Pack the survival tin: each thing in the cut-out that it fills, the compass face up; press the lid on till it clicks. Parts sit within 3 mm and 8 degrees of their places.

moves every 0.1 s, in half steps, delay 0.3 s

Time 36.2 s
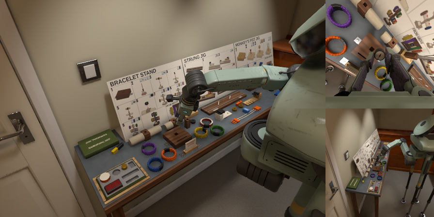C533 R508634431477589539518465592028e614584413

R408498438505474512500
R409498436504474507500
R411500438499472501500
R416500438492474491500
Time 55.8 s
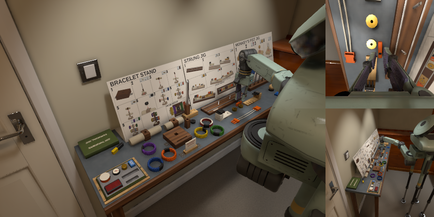C533 R604652504500600500436500577019e616598415

R499524501
R500520500
hold
hold
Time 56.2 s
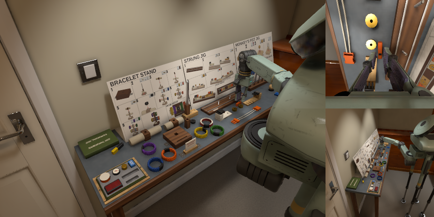C533 R604654505501600500436500577019e617600415

hold
R500500500500502500488
hold
hold
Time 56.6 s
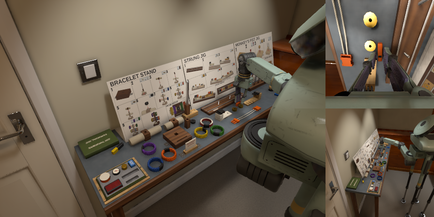C533 R604656504501600500436500577019e617601415

hold
hold
hold
hold
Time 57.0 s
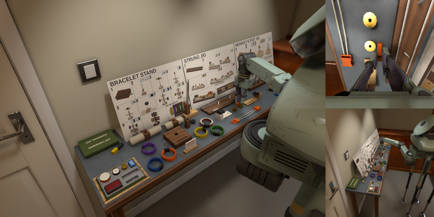C533 R604656504501600500437500578012e617601415

hold
R500476500
R500448500504500499500
R496424498516500496500
R489418491526500493500
R466424472533502494500
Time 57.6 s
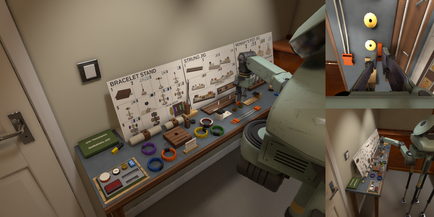C533 R604653505501600501437500578011e617600415

R443446452534502496500
R429468440536500497500e559484428
R421486434535498500500
R418496431534498502500
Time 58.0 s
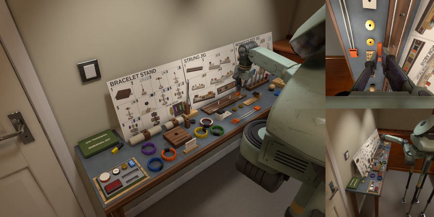C533 R599637500506598521438487577011e625590406

R414500429535500503500
R415500431535500506500
R414500429535496509500e523516468
R414500427531496513500
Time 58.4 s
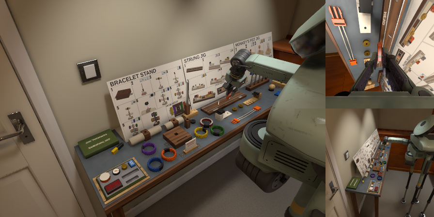C533 R582633486507588547437468570011e636587391

R414500427523496514500
R417500427506496513500
R418502428488494514500
R420502427474494513500
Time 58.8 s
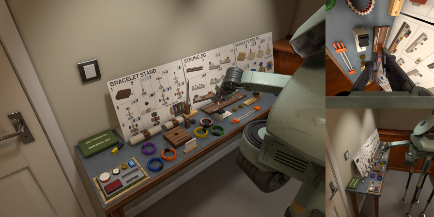C533 R561633468499572569439445557011e641590383

R420502427466496510500
R421502428463496507500
R418502425464496505500
R419502423467498506500
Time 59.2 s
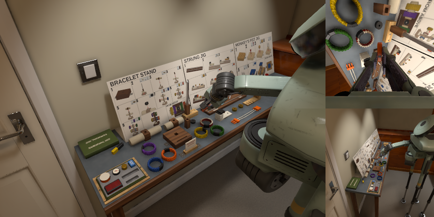C533 R546633454491579560442447562011e638589388

R419500423471498504500
R416500423474498504500
R416500423477498505500
R419500423481498503500
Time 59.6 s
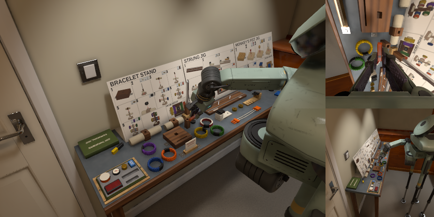C533 R528634438486591539443460572011e627584401

R417500421484498504500
R417500421487498506500e416500550
R417500421490500507500e408514554
R420500424492500510500e409508543
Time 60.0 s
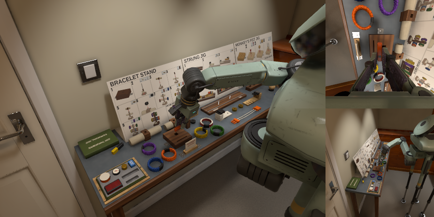C533 R508634419484596524443471577011e608578415

R417498421494498511500e405496532
R419498420494498511500e398514533
R419500420492500510500e388516529
R420504421489500499500
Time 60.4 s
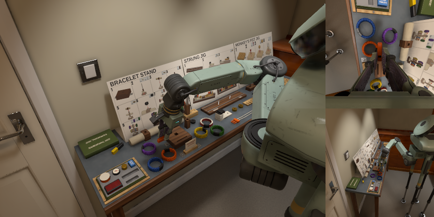C533 R492634404479596519444472578011e592579423

R424506423485500489500
R427520426482500481500
R435540435484500474500
R459558458488500475500
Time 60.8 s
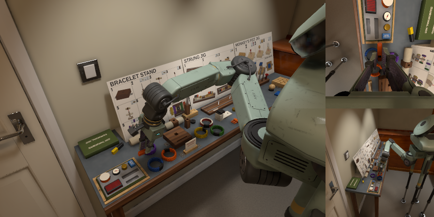C533 R472634385479597511444479580011e561578428

R485568481491500481500
R499558496495500488500
R500540500497500494500
R500520500
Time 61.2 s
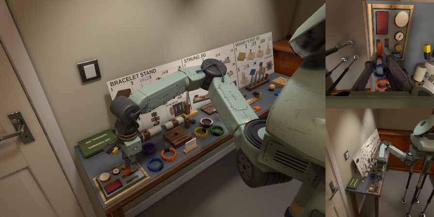C533 R463644375495600502442496582011e541579426

R501504501499500499500
R501500501
hold
hold
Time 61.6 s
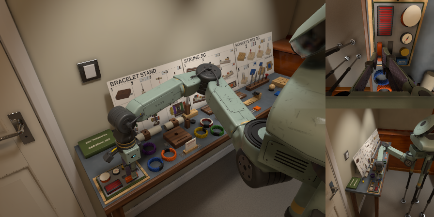C533 R463652374499600500442500582011e537584426

R500502500
R500504500
R500508500
R500512500
R500510500
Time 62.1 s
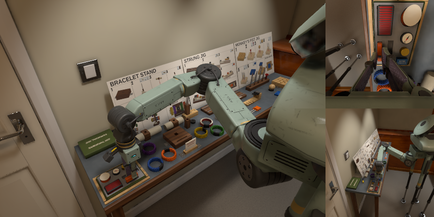C533 R463652375500600500442500582011e537584426

hold
hold
hold
R500506500
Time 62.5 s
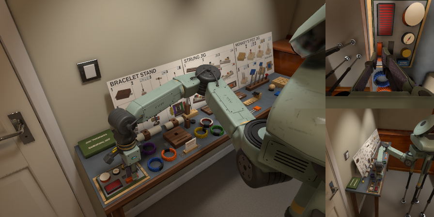C533 R463654375500600500442500582011e537585427

R500510500501500499510
R500508500501500499506
hold
hold
hold
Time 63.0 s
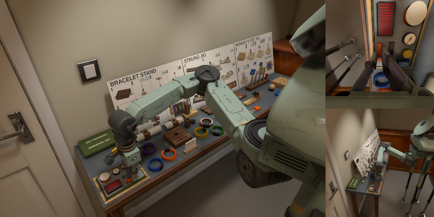C533 R463655375501600500442500582013e536586427

hold
R497478506500498500500
R489458518500496500506
R471462548500488500500
R451480577500478500500
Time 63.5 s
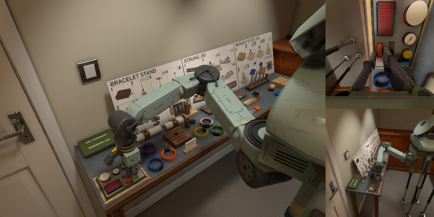C533 R463655375501600500442500582017e536586427

R442494591500476500500
R442500594500474500500
R443502592501474501500
R442502594501474501500
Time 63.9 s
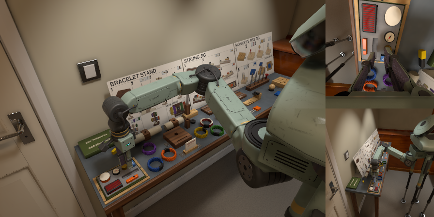C533 R455648387500600500433500574024e537585426

R448504583501478501500
R454506572501480501500
R470514547501486501500
R483522523501492501500
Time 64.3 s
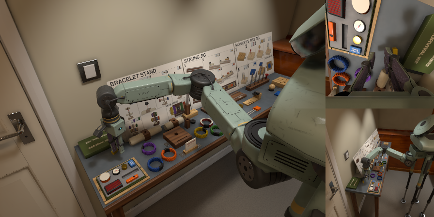C533 R443648407501600499420501560023e532589426

R494516508
R499506501503498500500
hold
hold
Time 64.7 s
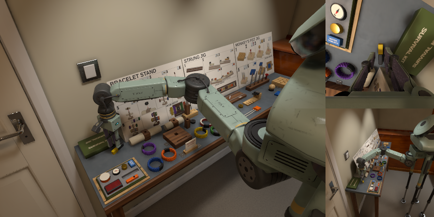C533 R437652416500600499415501553024e527593425

R499510501
R499520501
R500522500
R500518500
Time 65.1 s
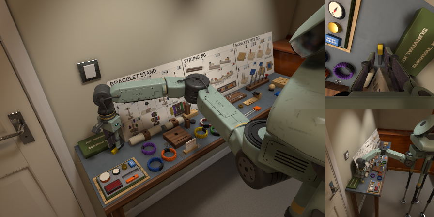C533 R437652416500600500415500553024e527593425

hold
hold
R500500500500500500484
R500502500
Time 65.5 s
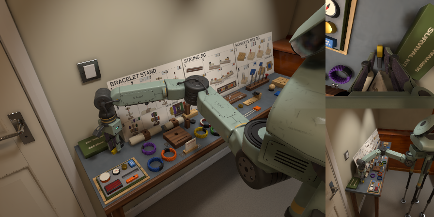C533 R437656416500600500415500553023e527595425

hold
hold
hold
hold
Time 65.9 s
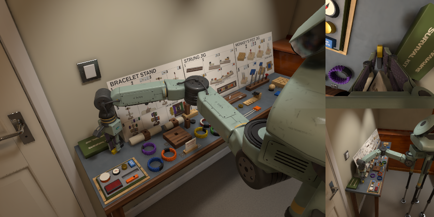C533 R437656416500600500415500553014e527595425

hold
hold
R500474500
R503450494500502500500
R519442467500512500500
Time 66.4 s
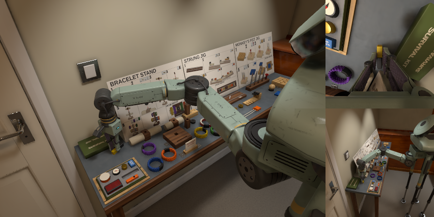C533 R437656416500600500415500553013e527595425

R534454436500522500500
R545474416500526500500
R550490406499528499500
R551500405499528499500
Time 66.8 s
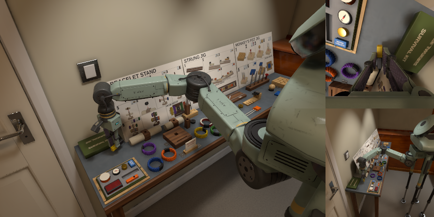C533 R440647411500600501418500558013e528591425

R550502403497528500500
R543510417497526500500
R537520431499522499500
R520530463499512499500
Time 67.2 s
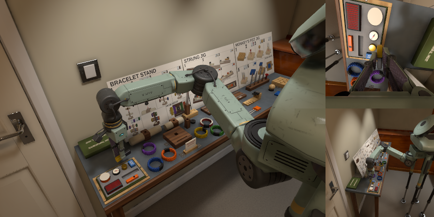C533 R450645391500600501432499573013e534585426

R506534486
R501522499
hold
hold
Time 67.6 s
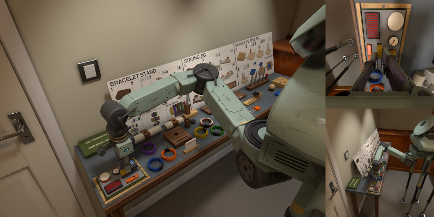C533 R456650379500600501442500581013e534583425

R500502500
R500504500
R500510500
R500512500
R500510500
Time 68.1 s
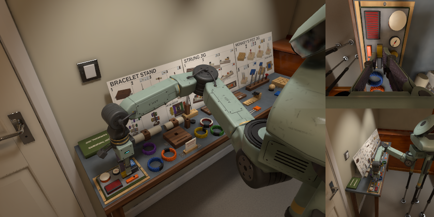C533 R457652379500600500442500581013e534585426

hold
R500500500500502500500
hold
R500498500500500500500
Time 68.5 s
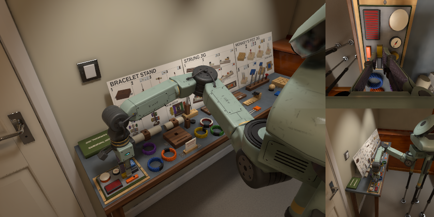C533 R457654379500600500442500581013e534586426

R500500500
R500506500
R500510500500500500510
R500508500500500500504
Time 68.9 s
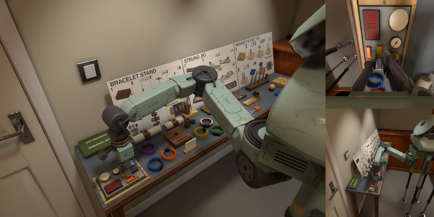C533 R456654379500600500442500582013e534586426

hold
hold
hold
hold
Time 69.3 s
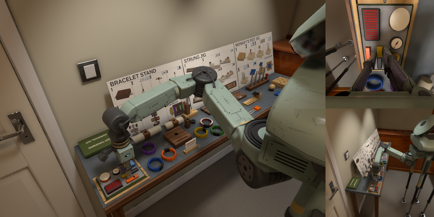C533 R457655379500600500442500582018e534586426

R497474503501500501500
R492452510507500505482
R473456530515500511500
R451474553525500518500e493480490
R440488565530500521500e490490492
R437496568530500521500e486514499
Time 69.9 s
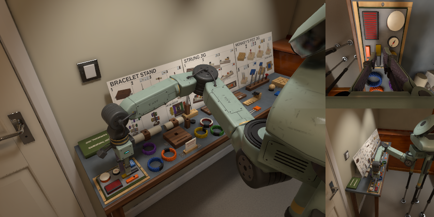C533 R455649381497600504442496581015e534582425

R439498567530500521500e484518501
R436500569532500523500
R437500568530500524500
R439498567530500524500
